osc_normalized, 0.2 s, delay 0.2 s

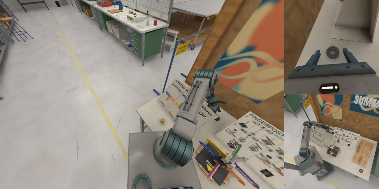R 332 -549 54, -49 -52 -70, -73 68 0, 78. Base. Camera -2 146 833, 60 -3 -80, -6 -100 0

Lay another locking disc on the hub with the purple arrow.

[-0.022, -0.017, -0.078, 0.000, 0.006, 0.001, -0.41, 0.000, 0.000, 0.000]
